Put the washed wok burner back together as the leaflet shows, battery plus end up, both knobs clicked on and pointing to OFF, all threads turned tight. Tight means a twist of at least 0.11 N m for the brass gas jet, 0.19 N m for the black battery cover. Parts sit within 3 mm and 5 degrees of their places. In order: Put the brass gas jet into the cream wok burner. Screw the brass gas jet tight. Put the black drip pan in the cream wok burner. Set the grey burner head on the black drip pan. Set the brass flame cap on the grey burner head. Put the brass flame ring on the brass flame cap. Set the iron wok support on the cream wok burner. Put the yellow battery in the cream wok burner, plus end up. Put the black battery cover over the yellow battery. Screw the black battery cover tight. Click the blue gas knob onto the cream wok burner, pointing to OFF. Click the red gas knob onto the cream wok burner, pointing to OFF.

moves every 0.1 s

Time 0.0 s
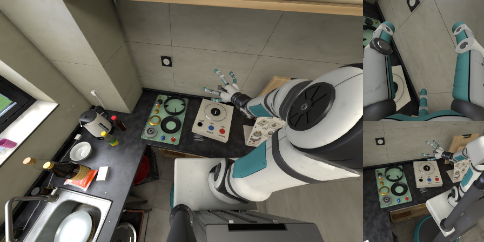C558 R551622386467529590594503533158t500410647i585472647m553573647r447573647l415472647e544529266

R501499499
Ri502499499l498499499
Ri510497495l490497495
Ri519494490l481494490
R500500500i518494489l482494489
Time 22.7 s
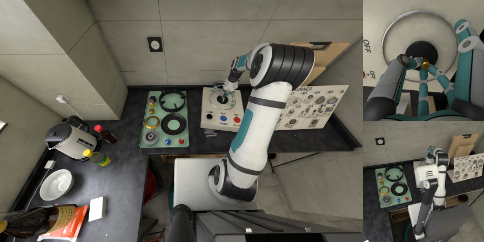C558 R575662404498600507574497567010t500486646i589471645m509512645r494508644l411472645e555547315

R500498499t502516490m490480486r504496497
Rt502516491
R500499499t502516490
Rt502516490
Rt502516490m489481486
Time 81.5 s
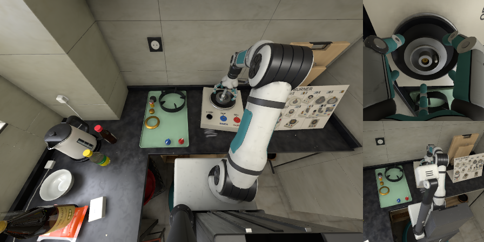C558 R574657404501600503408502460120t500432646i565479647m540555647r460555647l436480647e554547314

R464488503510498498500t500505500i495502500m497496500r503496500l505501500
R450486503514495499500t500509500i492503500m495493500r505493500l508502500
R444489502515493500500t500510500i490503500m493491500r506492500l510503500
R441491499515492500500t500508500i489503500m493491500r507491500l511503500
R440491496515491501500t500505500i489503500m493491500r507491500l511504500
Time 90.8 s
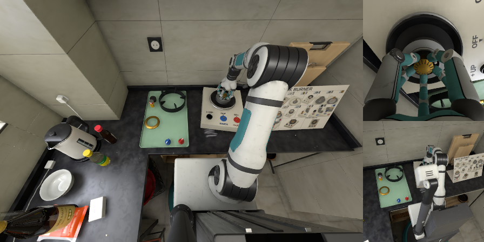C558 R574661404501600500401501483035t500474646i524492646m515520646r485520646l476492646e555549317

hold
R500499499
Rm487482489l520505490
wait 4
Rt500511495i486505493m491488493r509488493l514504494
Rt500502499i497501499m498497499r502497499l503501499
Rt500499500i501500500m501500500r500501500l499500500
hold
Rt500500499m500501500r500500499
Rt500499500i500500499m500501500r499500500l499500500
Rt500497500i503499500m502503500r498503500l497499500
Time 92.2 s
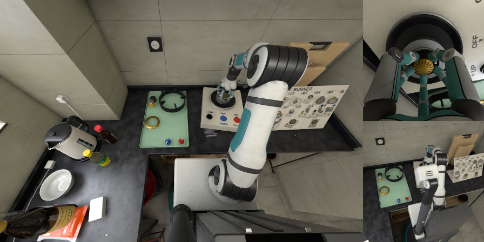C558 R574661404501600500401501483040t500472646i527491646m517523646r484522646l474491646e555549317

Rt500495500i505498500m503504500r496505500l495498500
hold
Ri502499500r498503500
R501498499
R501494499t500498501
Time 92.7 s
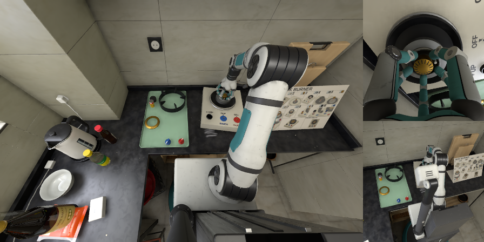C558 R574661404501600500401501483049t500468646i531489646m519526646r481526646l469490646e555549317

R501489499t500498501
R500483499
R500481500t500501500
R500488500t500501500i500500501
hold
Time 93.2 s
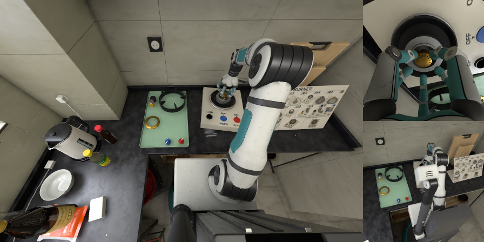C558 R574654404501600500401501483050t500467647i531489647m519526647r481527646l469490646e554547314

hold
hold
R481494500505496499500t500501500i499501500
R461490500510492499500t500503500i497501500m498498500r502498501l502501500
R446489498514490499500t500505498i493503497m496494498r504495498l506502498
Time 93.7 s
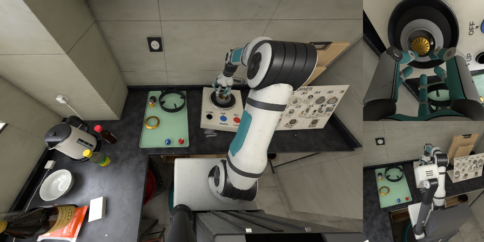C558 R563652404502600510403504475047t500469647i529490647m519525646r481526647l470490646e550544310

R440492495515488499500t500501500i498501500m499499500r500499500l501500500
R437494492515487499500t500501500i499501500m499499500r501499500l501500500
R438495488515488500500t500499501i502499501m501501501r500501501l499500501
R439496484514488502500
R440497480513487502500
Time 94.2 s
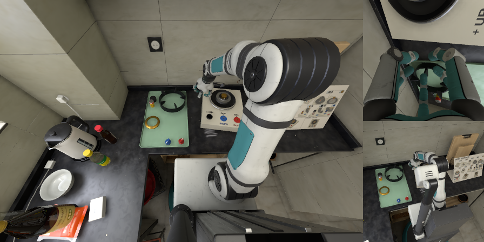C558 R529649400497593536411514456044t500470647i528491647m518524647r483525646l471491646e540535294

R441498477512486503500
R442499475511486503500
R444502473508487503500
R444504472506487503500
R444507473504486502500
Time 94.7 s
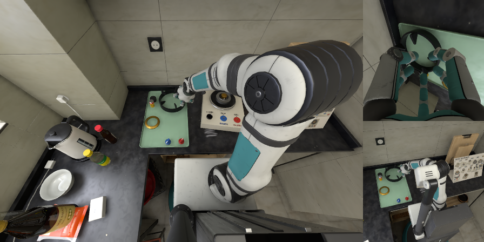C558 R500650388484586548422519440044t500470647i528490647m518524647r483525646l471491646e536532283

R444511473501486501500
R444516474498487500500
R445520475495487499500
R446523476493487498500
R449525477492488497500
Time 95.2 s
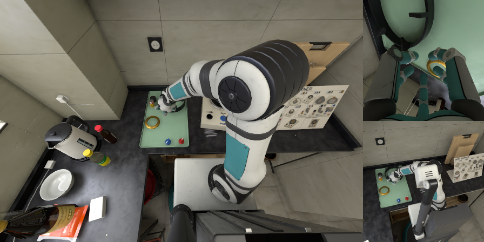C558 R467661373475589538441517421044t500470647i528490647m518524647r483525646l471491646e526534288

R458522480494490497500
R470517484496493498500
R484509490
hold
hold
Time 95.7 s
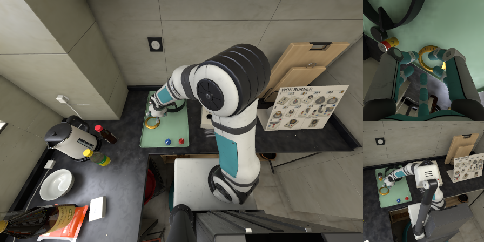C558 R456667368474591531448514416044t500470647i528490647m518524647r483525646l471491646e518538292

hold
R495507507492499493500
R489516514483499486500
R487525517480500484500
R489528515483500486500
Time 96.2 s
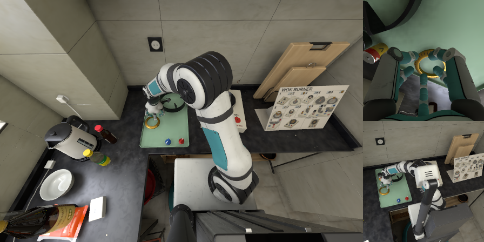C558 R452676373492599509451504413044t500470647i528490647m518524647r483525646l471491646e509547303

R493527510488500490500
R497523505494500495500
R499517501498500498500
R500512499
R500506499
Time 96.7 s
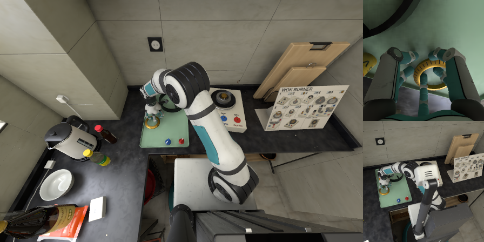C558 R450686375500600500451500413044t500470647i528490647m518524647r483525646l471491646e501559313

hold
hold
Rt500502500i499501500m499499500r500499500l501500500
Rt500505500i495502500m497496500r502496500l504501500
Rt500505500
Rt500505500i495502500m497496500r503496500l504502500
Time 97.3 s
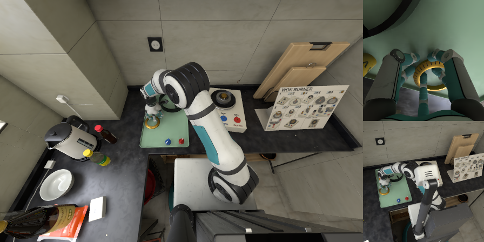C558 R450686375500600500451500413036t500475647i525492647m515521647r484522647l474492646e501559313

Rt500505500i500500499m497496500r503496500l504502500
Rt500505500i501500500m497496500r503496500l504502500
Rt500505500i501500500m497496500r503496500l502501500
Rt500505500m500500499r500499500l499500500
Rt500505500m500501500l499500500
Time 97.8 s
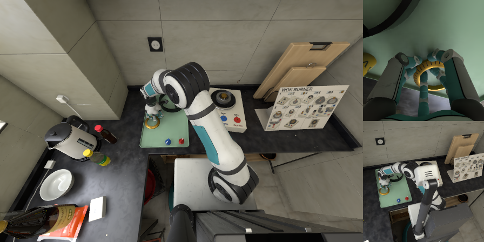C558 R450686375500600500451500413025t500483647i526491647m513518647r487519647l476492647e501559313

Rt500505500
Rt500505500
Rt500506500
Rt500501499i499501499m499498499r501498499l502501499
Rt500506496i490503496m494491495r506490495l510503495
